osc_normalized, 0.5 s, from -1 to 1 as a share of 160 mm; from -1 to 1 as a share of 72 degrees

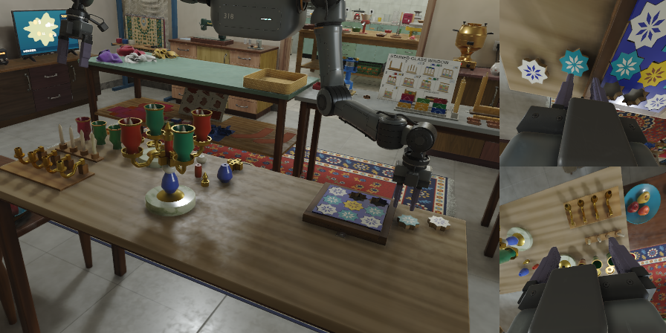R 404 -473 358, 31 -3 -95, -19 -98 -3, 94. L 322 590 56, 0 0 -100, -4 -100 0, 35. Base. Camera 1406 461 605, -86 -28 -42, -33 94 6

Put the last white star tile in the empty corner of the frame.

[0.000, 0.000, 0.000, 0.000, 0.000, 0.000, -1.00, -0.057, 0.564, -0.052, 0.002, -0.003, 0.117, -0.46, 0.000, 0.000, 0.000]
